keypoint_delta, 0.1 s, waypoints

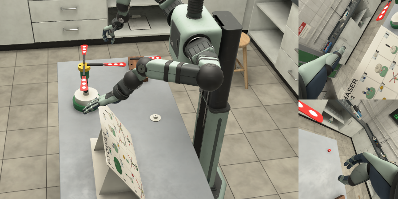R -179 1077 1904, 1 100 0, -77 1 64, 30, tips 13 18 105, 20 61 106, 5 61 105, -8 34 56. L -121 972 1156, 0 100 -1, 100 0 -6, 25, tips 47 -87 62, 23 -120 82, 3 -129 85, -15 -122 82. Base. Camera 1292, 2 61 79, 100 -4 0

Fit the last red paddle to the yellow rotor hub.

R563559554490500487509500516t500500500i500500500m500500500r500500500 L500500499496501500505501500t501500500i500500500m500500500r500501500 B500501500
